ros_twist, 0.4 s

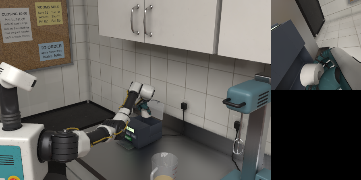R 704 -463 173, 35 -35 -87, 71 71 0, 51, tips 14 12 125, 21 79 126, 4 77 125, -12 74 122, -28 74 109. Camera -867 -512 840, 95 7 -32, 7 -100 0

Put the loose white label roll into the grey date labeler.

twist: {linear: {x: 0.003, y: -0.003, z: -0.047}, angular: {x: 0.00, y: 0.00, z: 0.00}}
gripper: {position: 0.036}
thumb: {thumb_x: 0.000, thumb_y: 0.000, thumb_z: 0.000}
index: {index_x: 0.000, index_y: 0.000, index_z: 0.000}
middle: {middle_x: 0.000, middle_y: 0.000, middle_z: 0.000}
ring: {ring_x: 0.000, ring_y: 0.000, ring_z: 0.000}
little: {little_x: 0.000, little_y: 0.000, little_z: 0.000}
